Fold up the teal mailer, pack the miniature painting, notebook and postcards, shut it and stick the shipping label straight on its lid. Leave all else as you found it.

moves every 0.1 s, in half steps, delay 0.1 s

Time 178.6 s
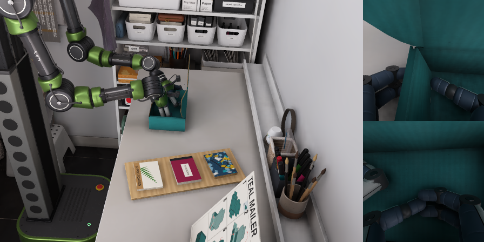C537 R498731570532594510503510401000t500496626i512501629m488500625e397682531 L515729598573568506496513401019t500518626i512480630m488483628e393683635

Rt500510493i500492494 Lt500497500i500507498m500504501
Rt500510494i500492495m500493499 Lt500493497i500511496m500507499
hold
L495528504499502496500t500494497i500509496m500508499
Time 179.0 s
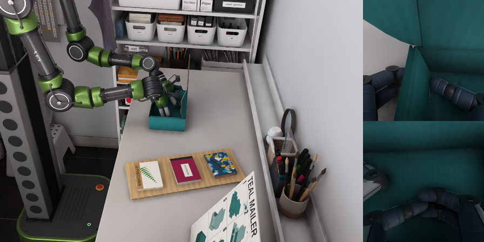C537 R498731570532594510503510401000t500498625i512500628m488500625e397682531 L515730599573568506496513401016t500515626i512482630m488483627e393683635

Rt500509494i500492495m500494499 Li500509497m500508500
Rt500505496i500495497m500497501 Lt500497499i500509497
Rt500501499i500498499m500500503 Lt500497499i500509497m500508500
Rt500497501i500502500m500503504
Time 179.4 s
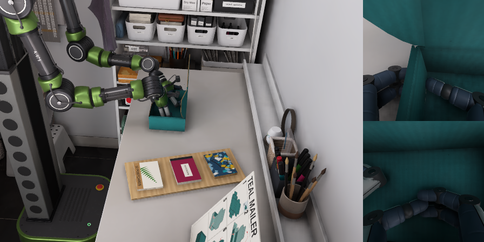C537 R498731570532594510503510401000t500498626i512501629m488500625e397682531 L516730599574567508498515401009t500511624i512484630m488485627e393683635

Rt500496502i500503501m500504505 Lt500497499i500509496m500508500
Rm500504505 Li500509496
Rt500497502m500504505 Lt500497499m500508500
Li500509496
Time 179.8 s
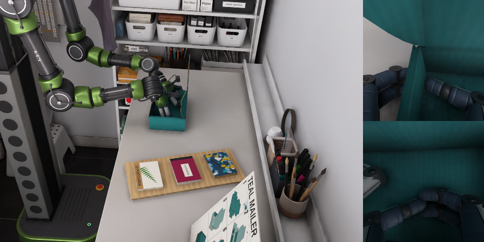C537 R498731570532594510503510401000t500495626i512503630m488501625e397682531 L516730599574567509499515401007t500509624i512485630m488485627e393683635

hold
Rm500505505 Li500510496m500509499
Lt500498499
Ri500499500
Rt500498501
L496526498494508502500
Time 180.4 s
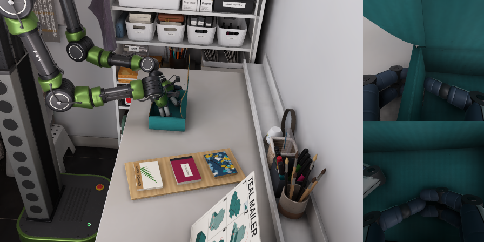C537 R498731570532594510503510401000t500494627i512504630m488501625e397682531 L516730599574567510499515401005t500508624i512486630m488486627e393683635

Rt500498501 L496520498496508511500
L496512498500506521500
L496506498501504528500t500497499
Rt500503498i500496497m500501503 L494502500499506530500m500508499
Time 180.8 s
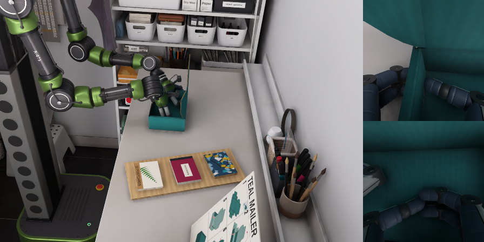C537 R498731571532594510503510401000t500493627i512503630m488502625e397682531 L516730600569572510497516401005t500508625i512486630m488487628e394683634

Rt500509494i500492495m500496501 L495502497494512524500
Rt500513491i500489493m500493499 L495502497490516516500
Rm500493499 L496502495486518512500i500508497
Rt500510493m500493499 L497504497488516508500t500496497m500507496
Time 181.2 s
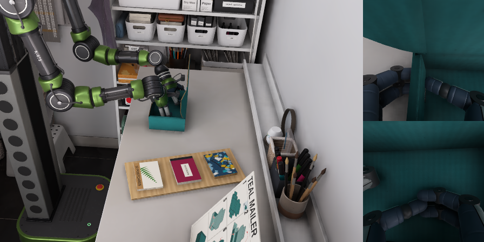C537 R498731570531594510502509400000t500497625i512500628m488501625e397682531 L515730600560580504489512401005t500509626i512486630m488488629e399682634

Rt500509494i500492495 L497508497493510501500
L497512497496504495500
Rt500509494m500493499 L496516495498502491500
Ri500493495m500494500 L496520495499500490500
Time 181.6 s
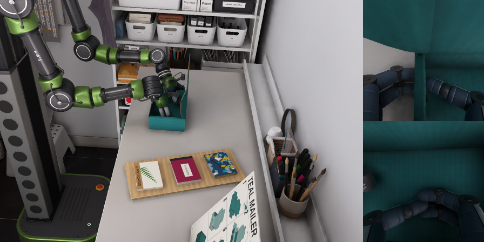C537 R498731570532594510503509400000t500497625i512500628m488501624e397682531 L515730600560580497484508402005t500509626i512486630m488489629e400682634

Rt500505497i500496497m500497502 L496522495501496492500
Rt500501499i500499499m500500503 L496526495502494490500i500509496m500506498
Rt500497502i500502501m500503505 L496528495504494489500
Rt500496502i500503501m500504505 L496532495504492489500
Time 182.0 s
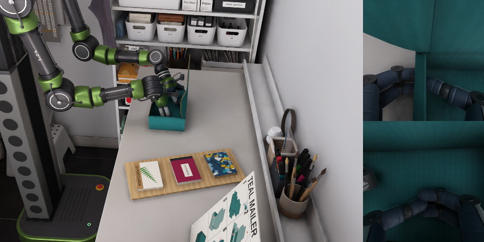C537 R498731570532594510503509400000t500496626i512501629m488501625e397682531 L515730600562578499487509401005t500510626i512487630m488489628e399682634

Rt500496502 L495534494504492486500
Rm500504505 L495536494504492486500t500494497i500509497m500507499
hold
hold
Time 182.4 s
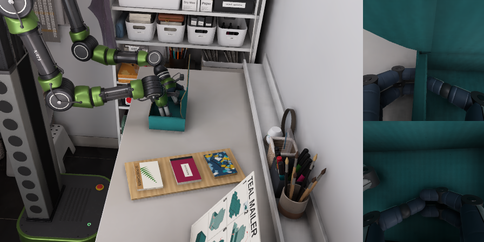C537 R498731571532594510503510401000t500493627i512504630m488502625e397682531 L515730600564577502491510401005t500510626i512488629m488490628e398682634

hold
Rt500501500i500498499m500502504
Rt500507496i500494497m500497502
Rt500513491i500489493m500493499
Rt500513491m500492498
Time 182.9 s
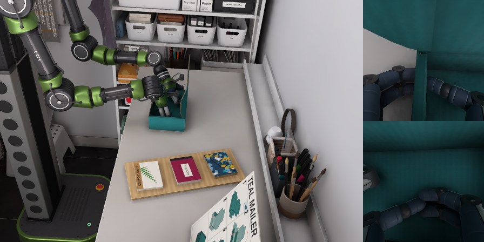C537 R498731571532594510503510401000t500495626i512502629m488502625e397682531 L515730600564577502491510401005t500511626i512488630m488490628e398683634

Ri500491494
Rt500510493
Rm500492499 L495532494501498489500t500490494i500511495m500509497
Rt500510494 L495524494498500491500t500489493i500512494m500510496
Rt500508494i500492495m500493499 L498516494495502491500m500511496
Rt500505497i500495497m500496501 L498508494494502492500t500489493
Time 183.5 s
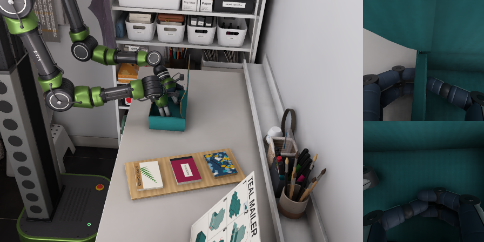C537 R498731570532594510503509400000t500498625i512501628m488501625e397682531 L515730600564577502491510401004t500510626i512488630m488489628e398683634

Rt500501499i500499499m500500503 L498502494492504494500t500493496i500508497m500507498
Rt500497501i500502500m500503504 L498502494t500499499i500502499m500502499
Rt500496502i500503501m500504505 L499502496496502493500t500501500i500499500m500499500
Rt500496502m500504505 Lt500503499i500498499m500498499
